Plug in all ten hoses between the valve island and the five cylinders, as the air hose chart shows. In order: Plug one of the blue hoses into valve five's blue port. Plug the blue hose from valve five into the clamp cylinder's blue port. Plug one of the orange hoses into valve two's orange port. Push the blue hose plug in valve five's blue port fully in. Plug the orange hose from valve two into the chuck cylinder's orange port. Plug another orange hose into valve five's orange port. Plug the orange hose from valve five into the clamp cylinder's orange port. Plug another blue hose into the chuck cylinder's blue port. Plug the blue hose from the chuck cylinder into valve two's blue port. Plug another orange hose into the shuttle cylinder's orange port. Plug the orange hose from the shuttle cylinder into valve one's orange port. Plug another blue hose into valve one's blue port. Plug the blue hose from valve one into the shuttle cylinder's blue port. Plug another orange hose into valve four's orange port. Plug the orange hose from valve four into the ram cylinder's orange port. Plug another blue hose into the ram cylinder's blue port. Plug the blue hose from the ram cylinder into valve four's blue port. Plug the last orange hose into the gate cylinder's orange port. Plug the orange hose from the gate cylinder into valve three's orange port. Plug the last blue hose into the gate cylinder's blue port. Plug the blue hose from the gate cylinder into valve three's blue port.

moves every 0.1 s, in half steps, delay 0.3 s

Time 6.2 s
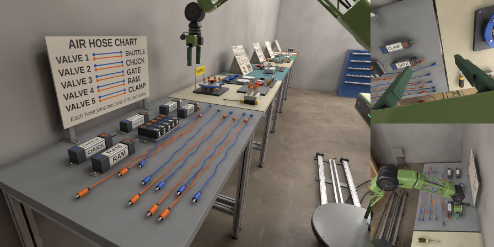C522 R510543558500600500543500590104e607428523

hold
B500502500
B500507500
B500515500
B501523500
B501531500
B501538499
B501544499
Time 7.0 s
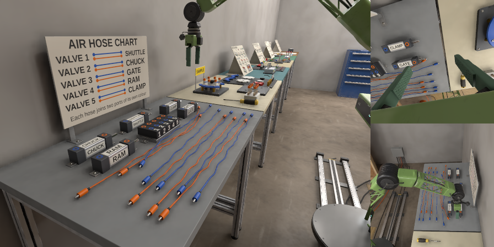C522 R508543555500600500543500590104e606428520

B501549500
B502554500
B502559499
B501563499
B501566500
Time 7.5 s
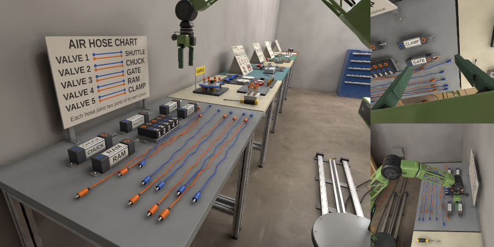C522 R497543532500600500543500590104e593428497

B502568500
B502569499
B502569499
B502568499
B501567500
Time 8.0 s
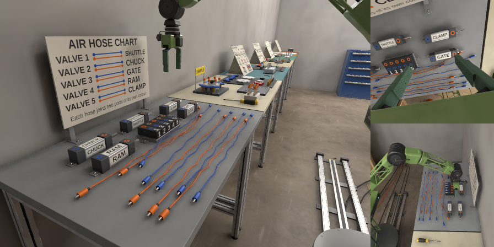C522 R482543505500600500543500590104e581428472

B501564500
B502561499
B501557499
B501553499
B501548500
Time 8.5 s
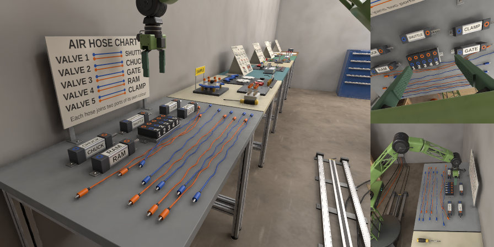C522 R466543473500600500544500590104e565428440

B501541500
B501534500
B500527500
B500521500
B501513500
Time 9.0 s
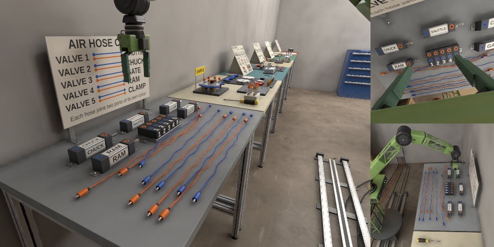C522 R454543450500600500544500590104e551428413

hold
hold
hold
hold
hold
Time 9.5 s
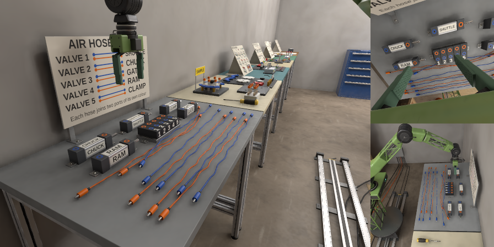C522 R451543444500600500544500590104e548428408

hold
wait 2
Re502504500
Re504508498
R500498500e506512498
Re508514498
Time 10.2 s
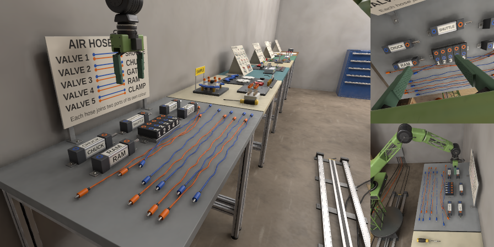C522 R451543445500600500544500590104e548428408

Re508518496
Re508520496
Re510522496
Re510524496
Re510528496
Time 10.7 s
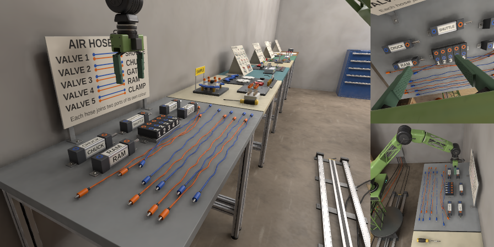C522 R451543445500600500544500590104e550431408

Re510530496
Re510530496
Re510530496
Re510530496
Re510532496
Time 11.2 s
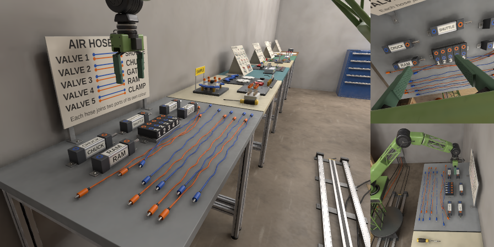C522 R451543445500600500544500590104e552438407

Re510532496
Re508534496
Re508534496
Re508534498
Re508534498
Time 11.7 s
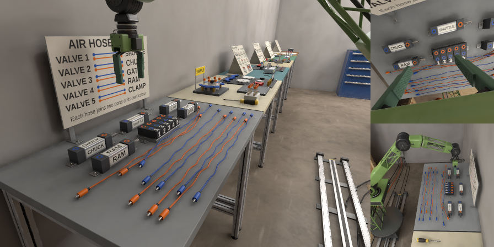C522 R451543445500600500544500590104e555446406

Re506536498
Re506532498
R500502500e504524498
Re502518498
Re502516500
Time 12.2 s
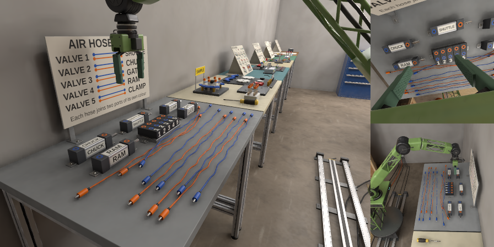C522 R451543445500600500544500590104e557455405

hold
Re502508500
hold
hold
hold
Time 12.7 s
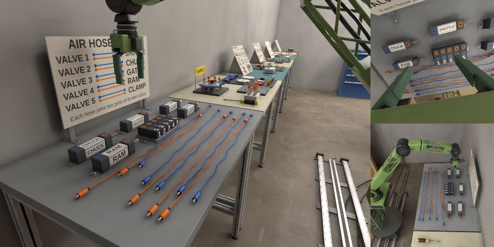C522 R451543445500600500544500590104e558460405

hold
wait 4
R506506490498506496460
R512514478494514490460
R518522466492522486460
R525528458488528482460
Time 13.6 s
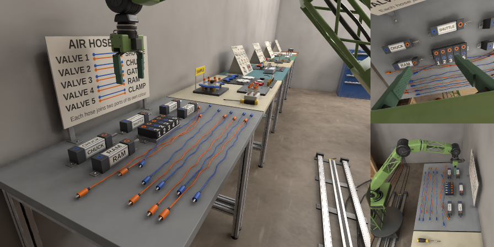C522 R451543444500600500544500590103e558461404

R529530452486530482460
R527532452484532482462
R527532452484532482500
R527534454482530482500
R525536454482530484500
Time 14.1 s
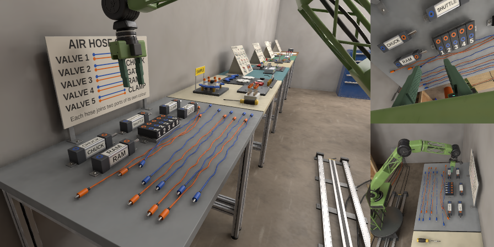C522 R457550434513599489564500577038e555463403

R523536454480532486500
R521538454480532486500
R519538458480532488500
R517540458478532490500
R517540460476532490500
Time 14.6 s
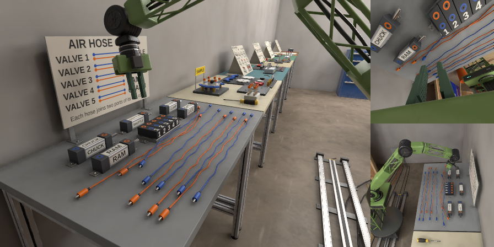C522 R464559422521593469583500556022e554464405

R513546462478530492500
R510546464478530494500
R510546464476532494500
R506550470476532496500
R502552472476532498500
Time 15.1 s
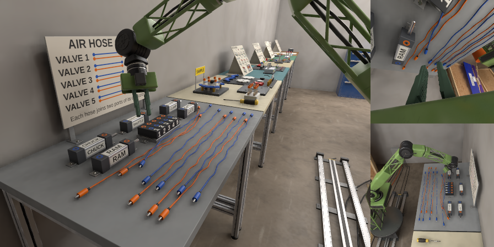C522 R468570411517582446595500530022e553466408

R500550474478530500500
R500544480480526500500
R500530486486520500500
R500518492492512500500
R498510496496506500500
